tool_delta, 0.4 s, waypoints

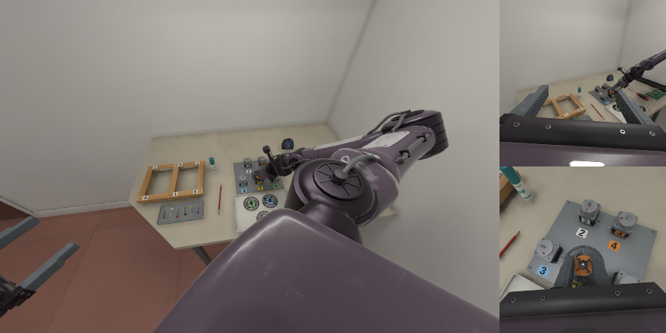R 50 634 530, -38 78 49, 79 0 61, 26. L -393 333 115, 39 8 92, 92 6 -40, 110. Camera 716, 0 74 67, 100 0 0

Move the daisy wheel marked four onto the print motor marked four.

R495500507500500500500 L500501500500500500500
